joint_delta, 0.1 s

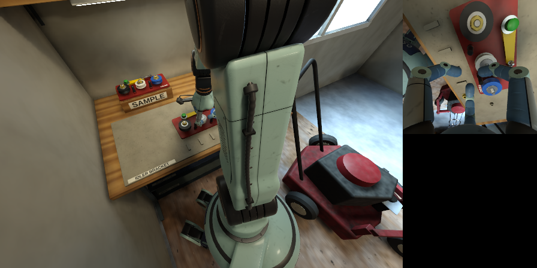R joints 52 -1 127 11 47 25, 200 -264 84, 0 0 -100, 10 -99 0, 34, tips 0 -25 132, 21 12 132, -21 12 132. Torso joints 193. Base. Camera 10 143 574, 27 -54 -80, -90 -44 0

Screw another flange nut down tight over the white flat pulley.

R543504512506491240501t500500500i500500500m500500500 B500500500
